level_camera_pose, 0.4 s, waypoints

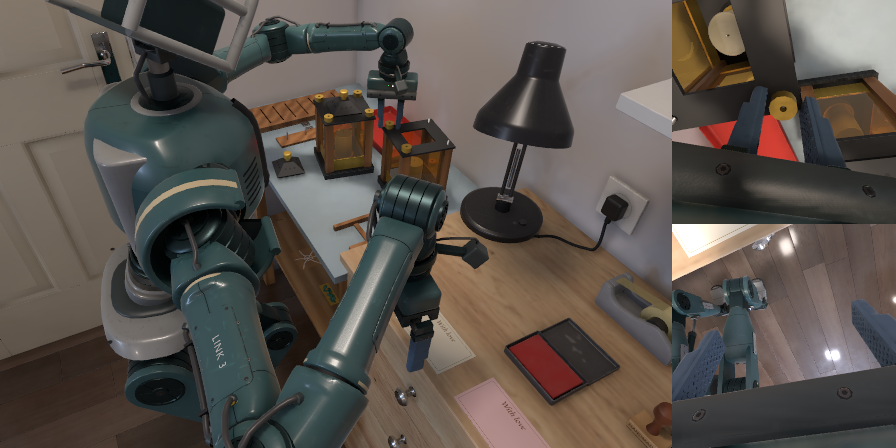R 82 564 425, 0 100 -1, 30 -1 -95, 110. L 127 633 1073, 0 100 0, -99 0 13, 30. Base. Camera 1597, 0 67 75, 100 0 0
R521641356500600499530499405110 L532658518500600500401500513030 B500500500

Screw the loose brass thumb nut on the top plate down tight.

L532658518500600500435500424030
